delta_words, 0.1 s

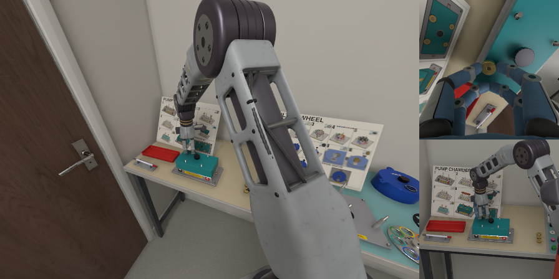R -105 441 582, 0 100 1, 14 1 -99, 20, tips 19 -18 147, 18 18 146, -18 6 142, -18 -6 142. Base. Head -18 33. Camera 541, 0 54 84, 100 0 0

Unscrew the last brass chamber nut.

R up 1 near 1 ccw 3 open 1t500499500i500501500m500501500r500499500 B500500500 E501500
